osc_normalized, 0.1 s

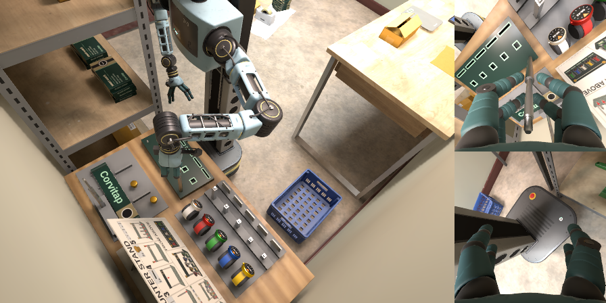R 63 -168 591, 6 61 -79, 63 -64 -45, 112, tips 19 -66 131, 19 66 131, -19 66 131, -19 -66 131. L 418 438 1047, 0 0 -100, 61 79 0, 18, tips 18 17 131, 19 -17 131, -19 -10 128, -19 10 128. Base. Camera 589 856 1880, -36 -39 -85, -82 57 9

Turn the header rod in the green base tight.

[0.000, 0.000, 0.000, 0.000, 0.000, 0.000, -1.00, 0.000, 0.000, 0.000, 0.000, 0.000, 0.000, 0.000, 0.000, 0.000, 0.000, 0.000, 0.000, -0.002, 0.027, 0.001, 0.011, -0.001, 0.353, 0.65, 0.000, 0.000, 0.000, 0.000, 0.000, 0.000, 0.000, -0.016, 0.006, 0.000, 0.010, 0.007, 0.000, 0.000, 0.000]
